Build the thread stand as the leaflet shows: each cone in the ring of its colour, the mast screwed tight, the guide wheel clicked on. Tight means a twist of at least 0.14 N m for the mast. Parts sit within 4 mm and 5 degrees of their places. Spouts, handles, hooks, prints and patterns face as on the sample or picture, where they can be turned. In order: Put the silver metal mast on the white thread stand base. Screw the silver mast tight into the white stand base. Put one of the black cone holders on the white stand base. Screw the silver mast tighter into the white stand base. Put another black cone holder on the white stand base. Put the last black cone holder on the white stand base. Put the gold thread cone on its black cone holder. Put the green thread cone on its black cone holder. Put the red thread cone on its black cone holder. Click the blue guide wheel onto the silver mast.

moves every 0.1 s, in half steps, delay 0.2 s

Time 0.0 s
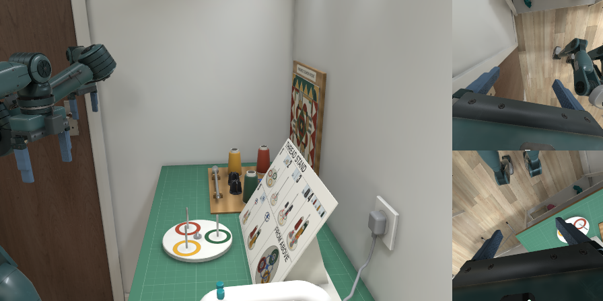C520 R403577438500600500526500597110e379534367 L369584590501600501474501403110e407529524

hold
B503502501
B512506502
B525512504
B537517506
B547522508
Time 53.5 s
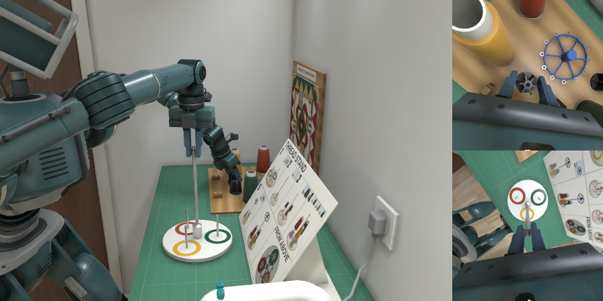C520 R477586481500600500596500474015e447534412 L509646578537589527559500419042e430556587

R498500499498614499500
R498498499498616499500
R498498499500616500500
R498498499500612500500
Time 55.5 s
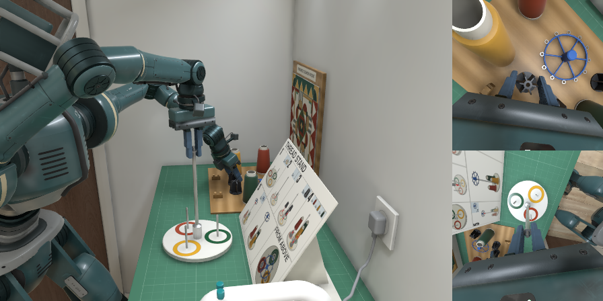C520 R477586481500600499414500449015e437520418 L509646578537589527559500419042e430556587

R500500500500498500521 L500488500
L499470497
L498442487
R500498500 L492420477
R500486500 L486408463
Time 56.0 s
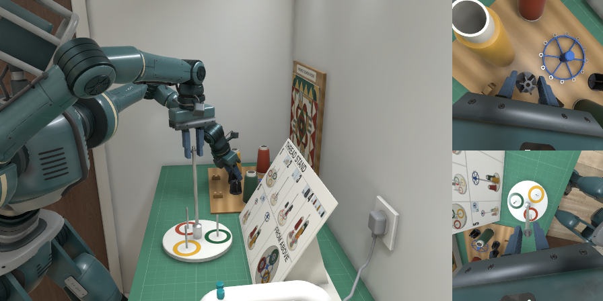C520 R477586481500600499414500449028e437520418 L509643577537589527559500419042e428556588

R499470497 L479406450
R498450487 L475408441
R494436472 L470410437
R487440443 L467414435
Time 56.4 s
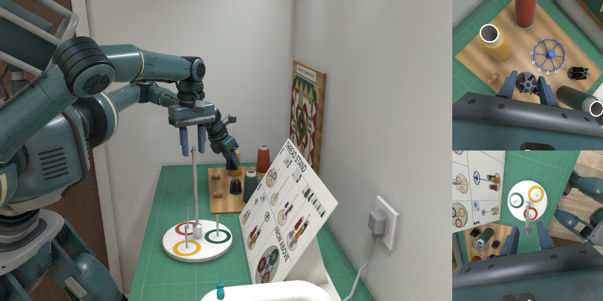C520 R477584481500600499414500448036e437520418 L506625570537589526559499419042e421561591

R480458414 L464420431
R477480395 L463424426
R475498389 L460428422500500500500e515428476
R474512391 L458432421
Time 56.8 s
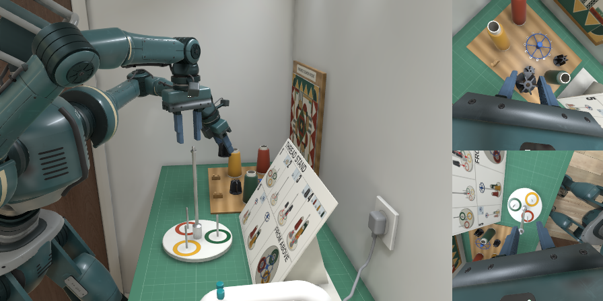C520 R475572470501600499414500448036e433513407 L499607556537589526559499419042e421553590

R476520392 L456438420
R476522392 L454442416500502500500
R477522390e458504409 L454446412500506500500
R476520396e456508417 L453452409500514500500
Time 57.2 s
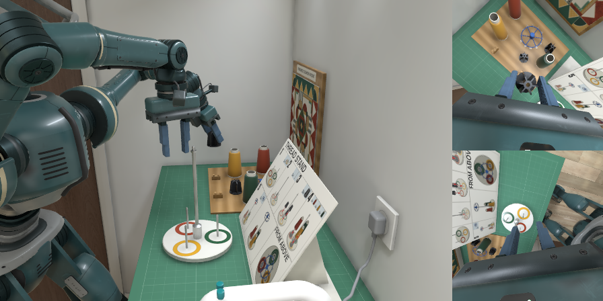C520 R470574447501600500414500448036e427510386 L490592540538589527558500419042e424537584

R477520406e460512426 L452458407499522502500
R484514432 L452464402497530501500
R491510457 L453472398498534499500
R497504480 L454482396500536500500
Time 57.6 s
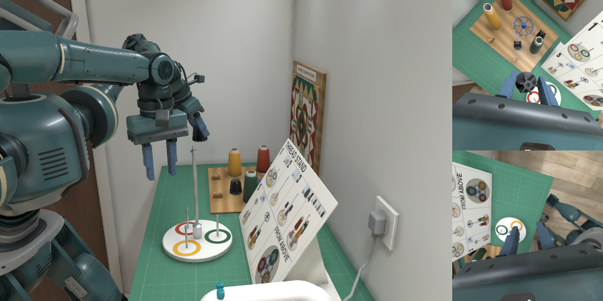C520 R465578426501600500414500448036e418512368 L480582521540589524551500414042e425522575

L456492395499536502500e521456439
L460506392499536502500e545476440
L465520391497536501500e571496438
L477538395497538501500e590516433
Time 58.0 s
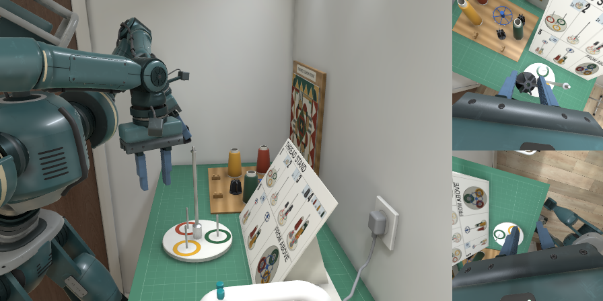C520 R464579420501600499414500448036e415513363 L470578499544588514529501404042e427510563

R500500500 L489554401497538501500e606538432
L504564420497534501500e612570447
L513568441497530501500e612606465
L522572455498528499500e602628479
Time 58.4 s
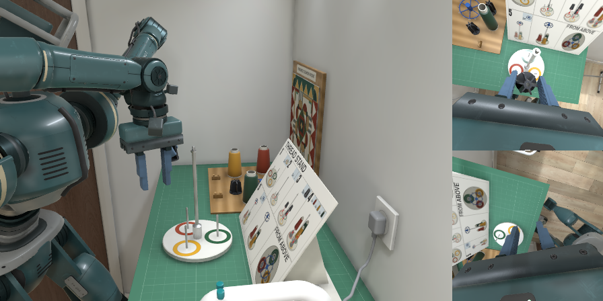C520 R464579420500600499414500448036e415513363 L464585478546589502503501400042e445512548

L532584465498528499500e567604488
L538594475498528499500e537574495
L534596487500522500500e523552499
L526582498499514502500e512530499
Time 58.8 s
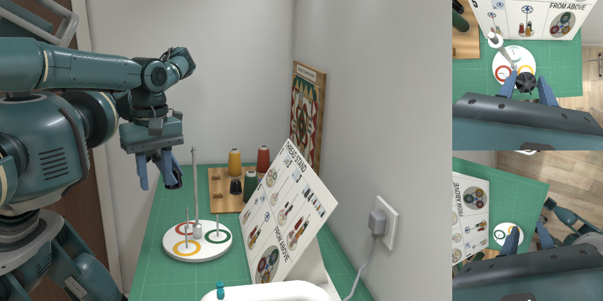C520 R464579420500600499414500448036e415513363 L469601468545589492482500402042e464534543

L515546501
L506514501
hold
hold
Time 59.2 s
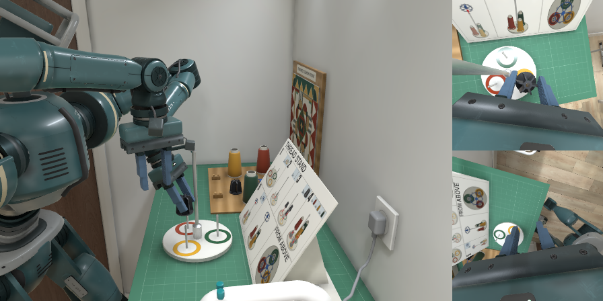C520 R464579420500600499414500448036e415513363 L474617467544589487472500404042e468541542

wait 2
R500498500e497506501 L500498500e495502504
Re495512502 Le493506505
Re494518503 Le492510507
Re494520503 Le491512509
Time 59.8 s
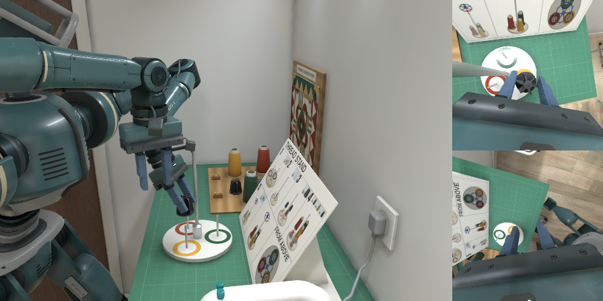C520 R464579420500600499414500448036e415514363 L475617467544589487472500404042e467542543

Re494524503 Le489514508
Re493528505 Le488516510
Re493530505 Le485520510
R500498500e492532507 Le485522510
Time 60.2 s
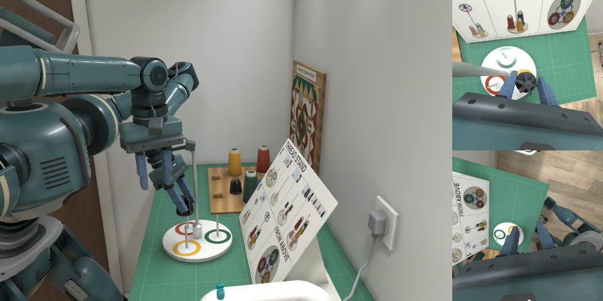C520 R464579420500600499414500449036e414518364 L474616467544589487472500404042e466544544

Re492534507 Le485524510
Re494534508 Le485524510
Re494534508 L502500501501500498500e486526509
Re493534510 Le486526509
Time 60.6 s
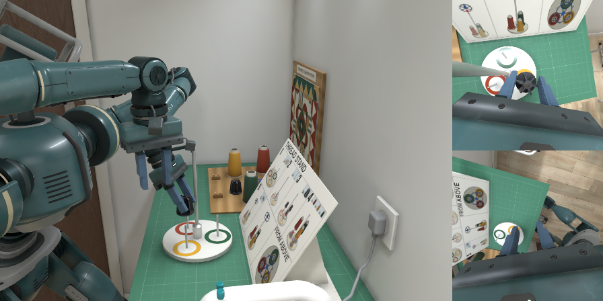C520 R464579420501600499414500449036e412525365 L474616467544589487472499404042e463549546

Re494532511 Le487526507
Re495530509 L500500500e487524507
Re496528507 Le490522506
R500502500e496524507 Le491520504
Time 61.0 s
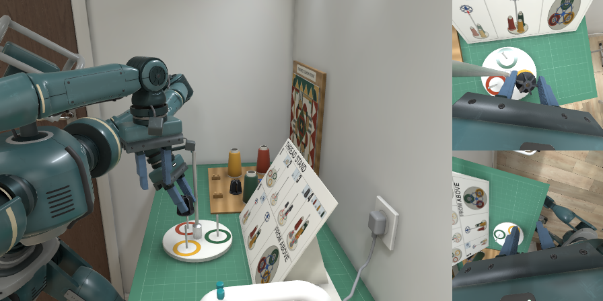C520 R464579420500600499414500449036e411532367 L474616467544589487471500404042e460554548

Re497520505 L500502500e494516503
Re499516506 Le495514502
hold
R500502500
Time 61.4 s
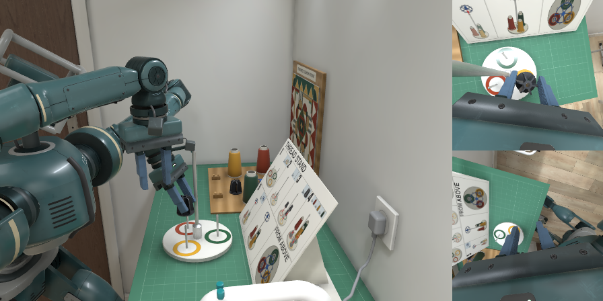C520 R464579420500600499414500449036e410538369 L474616467544589487471500404042e458559549

hold
hold
hold
hold
hold
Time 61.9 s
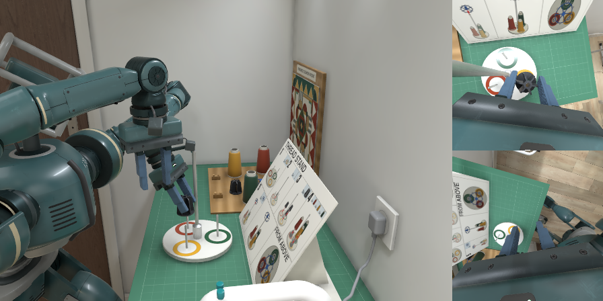C520 R464579420500600499414500449036e410538369 L474616467544589487471500404042e458559549

R503500506 L503500506 B499498499
R507500513 L506500514500498500500 B498496497
R512500520502498501500 L509500521 B497493496
R516500525 L511500526500498500500 B496490494
R518500530500496500500 L514500530500498500500 B495488493
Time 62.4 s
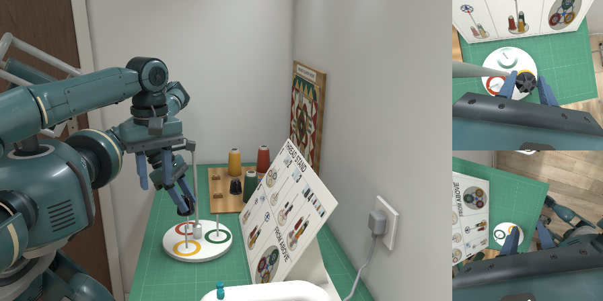C520 R464579420500600499414500449036e410538369 L475616467544589487472500404042e457560549

R519500533 L515500532500496500500e488520532 B495487492
R520500535500496500500 L515500537e487522534 B495486492
R521500533 L515502537500496500500 B495486492
R518500531500498500500 L513500531 B495487493
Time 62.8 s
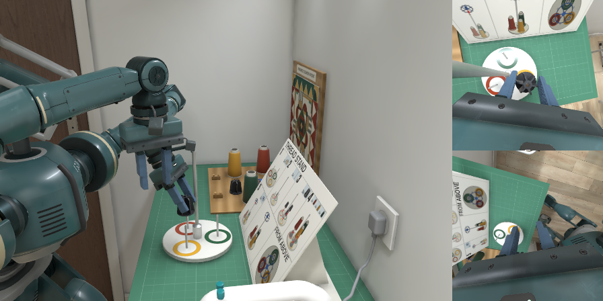C520 R464579420500600499414500449036e410538370 L475617467544589486471500404042e454562550

R515500528501498498500 L511500528 B495490494
R516500523 L511500523500498500500 B496492495
R510500516500498500500 L506500516 B497494496
L503500508
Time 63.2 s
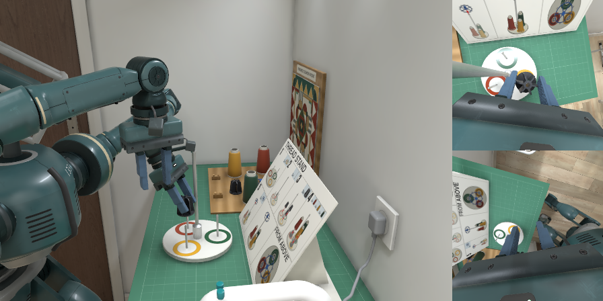C520 R464579420500600500414500449036e409538371 L475617467544589486471500404042e449566550

L501500503
hold
hold
hold
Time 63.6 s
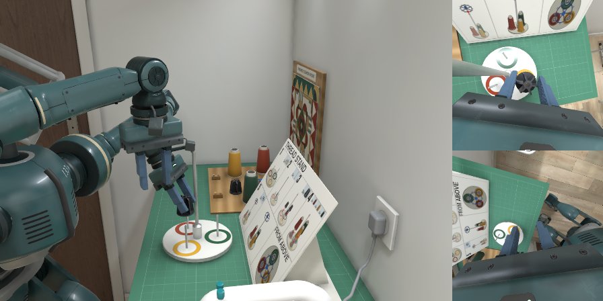C520 R464579420500600500414500449036e409538371 L474617467544589486471500404042e448566550

R496500498 L498508499
R495500497 L498514499e497492496
L496518498502498501500e498488495
L497516496e499488493
L498514499e500494496
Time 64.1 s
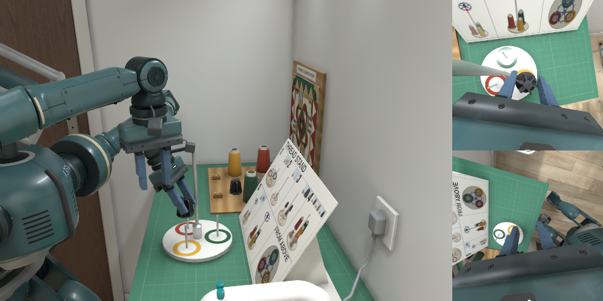C520 R464579420500600500414500449036e408538370 L474618467544589486471500404042e448566550

L500510500
L500506500
L500504500
hold
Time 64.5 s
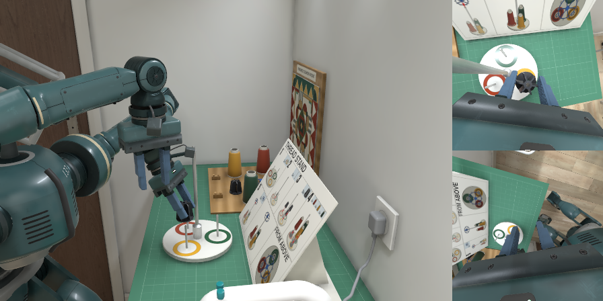C520 R463579420500600500414500449036e408538370 L474621467544589487472500404042e448564549

hold
L499510497
L500520496
L500528496e505498494
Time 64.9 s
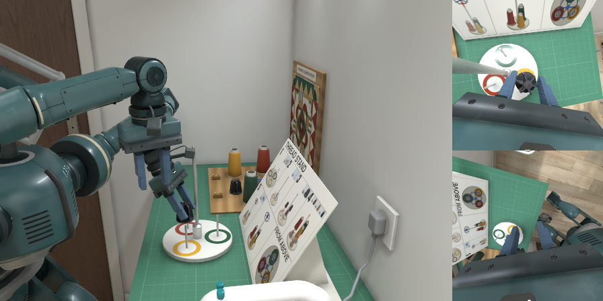C520 R463579420500600500414500449036e408538370 L474621467544589487472500404042e448565549

L501532498e502492492
L501542498
L498556499499502502500
L498566499
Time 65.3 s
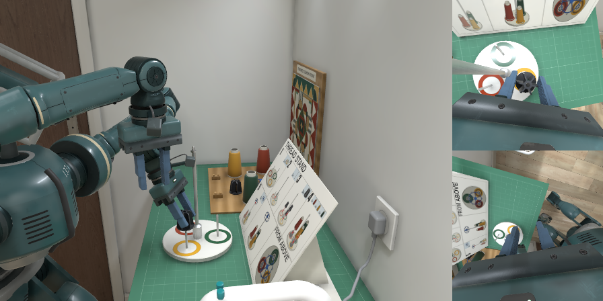C520 R463579420500600500414500449036e408538370 L474628466544589488472500404042e449564547

L498566499
L498552499e512504484
L498534499e507494486
L498516499e502494492
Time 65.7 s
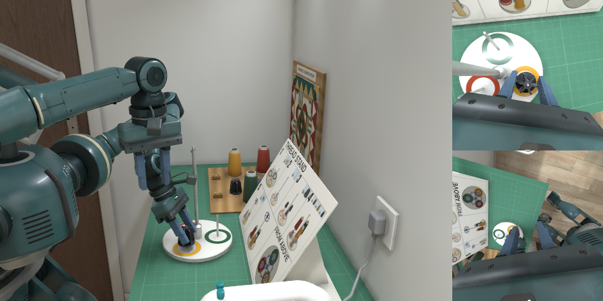C520 R463579420500600500414500449036e408538370 L474641466544589487472500404042e453567545

hold
hold
hold
L500500500500500500500
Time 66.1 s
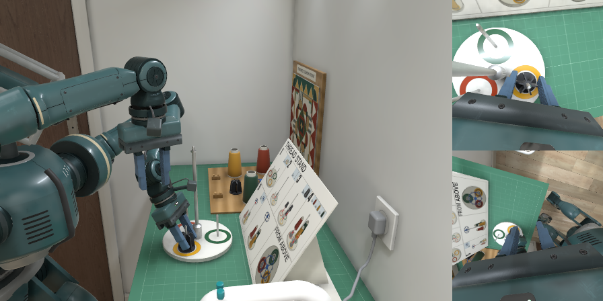C520 R463579420500600500414500449036e408538370 L474644466544589487472500404042e453566543

hold
hold
hold
L500500500500500500510
L500500500500500500508
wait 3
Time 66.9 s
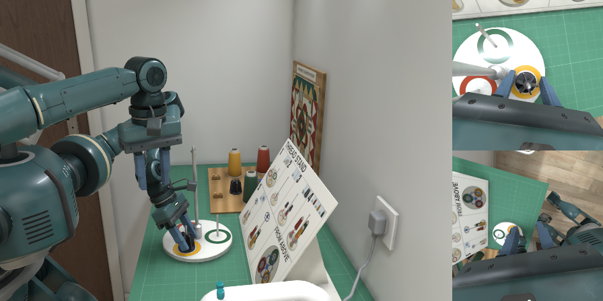C520 R463579420500600500414500449036e408538370 L474644466544589487472500404050e453567543

L495490502
L488478503
L477454507
L467430513
L464410521e450474541
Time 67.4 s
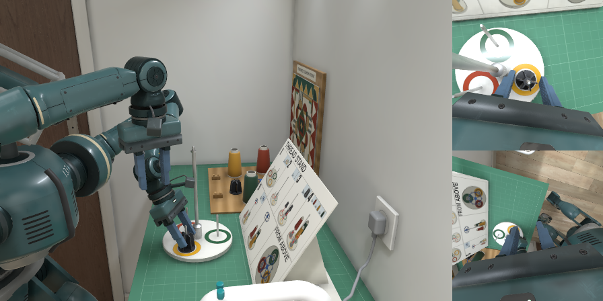C520 R463579420500600500414500449036e408538370 L473641466544589487472500404050e452565544

L468402531500498500506e443484551
L479408550e438504566
L489418570e432528579
L500434589501500498500e432560587
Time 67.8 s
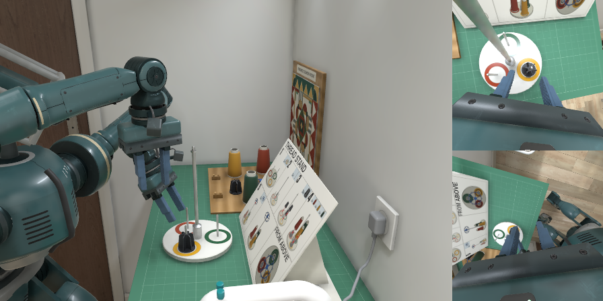C520 R463579420500600500414500449036e408538370 L466622472544589487472500404056e442561551

L509452599500498496500e435584582
R500500500 L515468609e436602574
L520480613500498496500e440616562
L524490613
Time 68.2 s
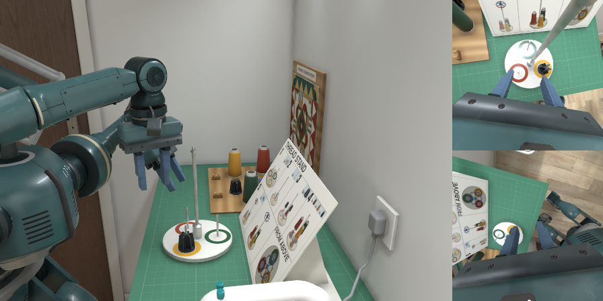C520 R463579420500600500414500449036e408538370 L466608493546588486472499404056e425577572

L526498614502498496500
L529504613502498496500
L532510610
L538516611501498498500
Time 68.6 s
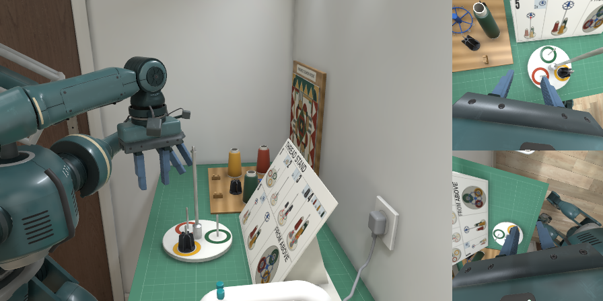C520 R463579420500600500414500449036e408538370 L470607513548586486472500404056e417595579

L541522610500498496500e461568497
L545528607
L549534603502498496500
L555542594
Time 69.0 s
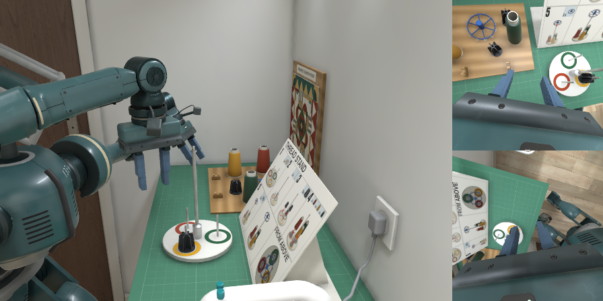C520 R463579420500600500414500449036e408538370 L478611536551585485472499404056e409613580

L560550588501498498500
L563556574
L561560558
L550552535
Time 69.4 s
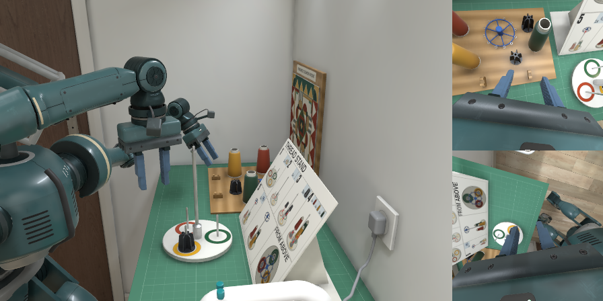C520 R463579420500600500414500449036e408538370 L489619554552584484473499404056e404620579

L534540518
L519524507
L510514502
hold
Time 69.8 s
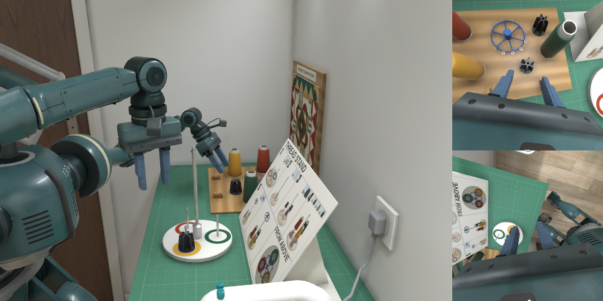C520 R463579420500600500414500449036e408538370 L498628560552584485473499404056e405620579

hold
hold
L505510498500500496500
L513522495499500493500
L524538491496502489500e487510499
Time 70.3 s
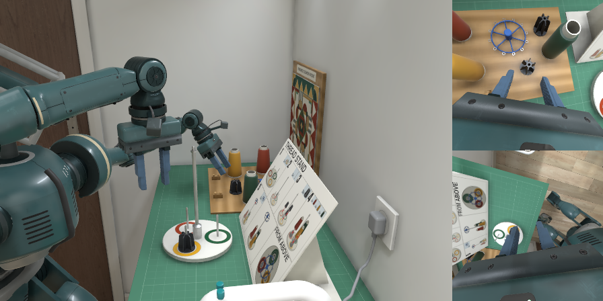C520 R463579420500600500414500449036e408538370 L499629560552584485473500404056e405619579

L532548489496502489500
L536552490497500492500
L536548490498500495500
L528536491
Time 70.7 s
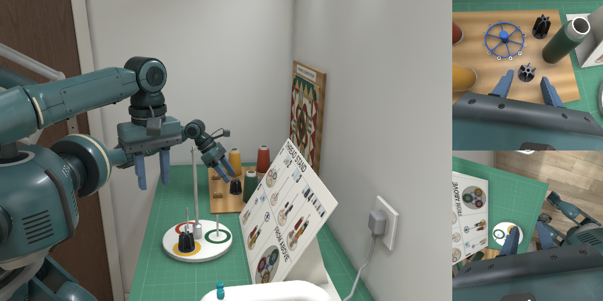C520 R463579420500600500414500449036e408538370 L504638558558580483473500404056e403621578

L519526493501500498478
L510514498
L503506499500500500500
hold
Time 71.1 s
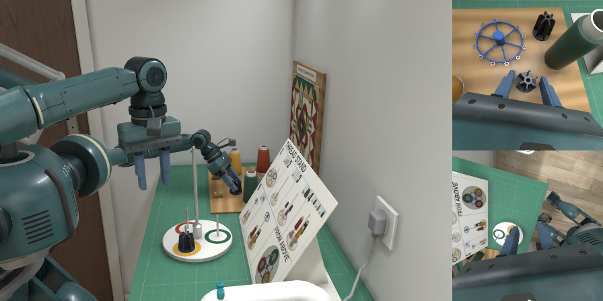C520 R463579420500600500414500449036e408538370 L510645557559579483473500404046e405620579

L501500498
hold
hold
L500488500
L498472499500502500500
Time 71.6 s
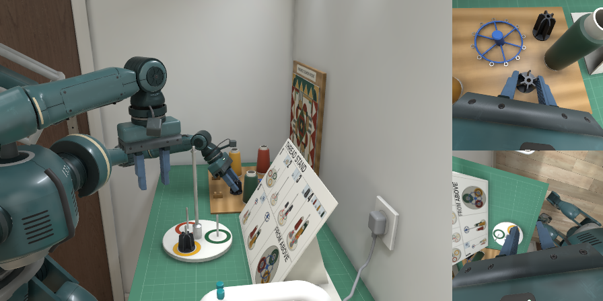C520 R463579420500600500414500449036e408538370 L510645557559579483473500404037e405620579

L495446496500506500500
L493426488500510500500
L487414472500520500500
L481416456500530500500
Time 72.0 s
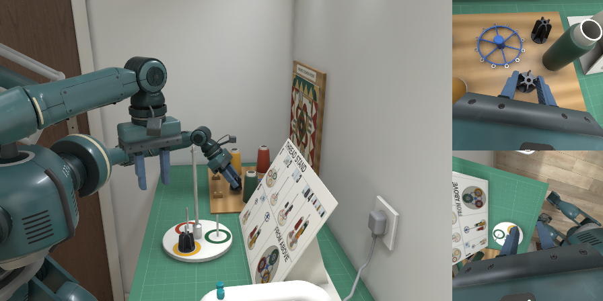C520 R463579420500600500414500449036e408538370 L509640556559579482471500404037e406619579

L477422441502536501500
L478432430502538501500
L482442421500538500500
L486450418500538500500
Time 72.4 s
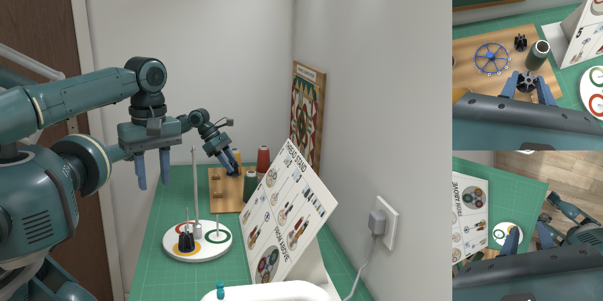C520 R463579420500600500414500449036e408538370 L506622548555579472454500411037e410613579

L488456413500538500500
L490460409500538500500
L491466407500538500500
L493472406500538500500
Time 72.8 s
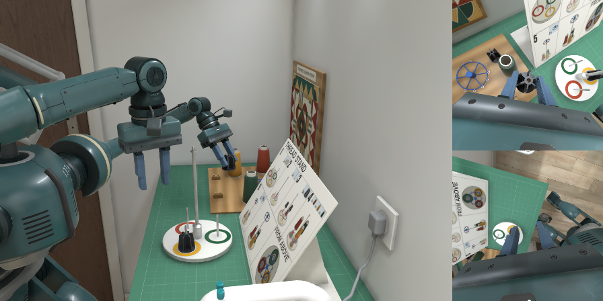C520 R463579420500600500414500449036e408538370 L503611531545579458431501427037e416602579

L493480406498538499500e534436479
L491488403498538499500
L486500403500538500500
L483510406500538500500
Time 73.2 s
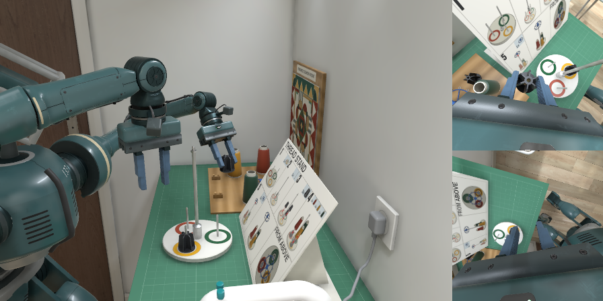C520 R463579420500600500414500449036e408538370 L501605511533579448414501449037e422586576

L476526409500538500500
L473540417498536499500
L472552432498530499500
L474560448500522500500
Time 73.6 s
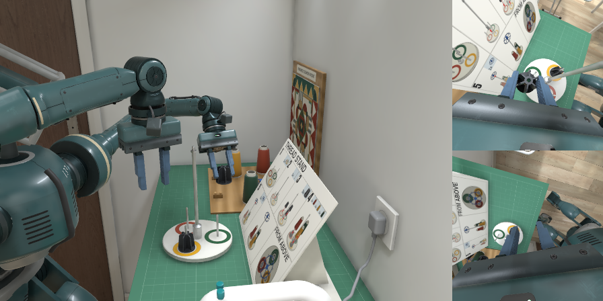C520 R463579420500600500414500449036e408538370 L497607491517579441403501474037e430576569

L481552469500512500500
L490536484500506500500
L497520496
L498512499
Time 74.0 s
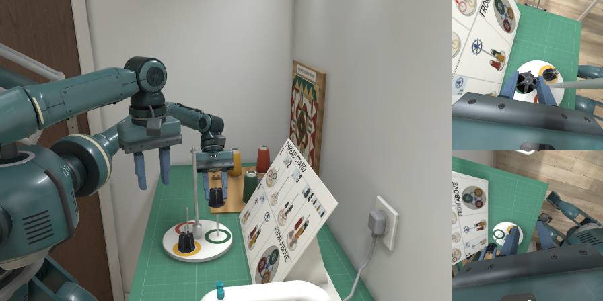C520 R463579420500600500414500449036e408538370 L492618479507579439400502491037e435575566

L500506500
L500504500
hold
hold
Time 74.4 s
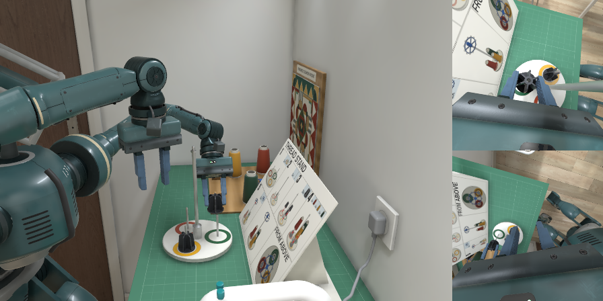C520 R463579420500600500414500449036e408538370 L492621479507579439400502491037e436576566

hold
L504506502497500501500
L507516503
L505526503497500501500
L502532501
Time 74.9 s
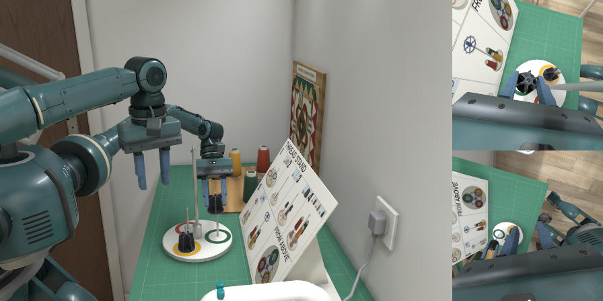C520 R463579420500600500414500449036e408538370 L492622479507579439400501491037e436576566

L500544500
L500556500
L500564500
L500562500
